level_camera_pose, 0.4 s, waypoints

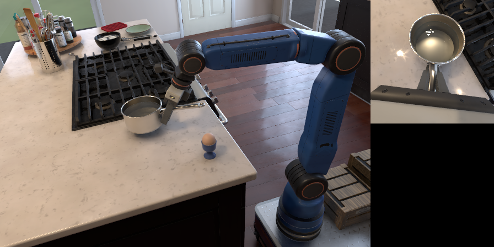R -132 625 937, -41 90 14, 29 -1 96, 16. Camera 1603, -5 57 82, 100 10 0
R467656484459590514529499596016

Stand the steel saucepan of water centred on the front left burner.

R467655484455588515529499596001
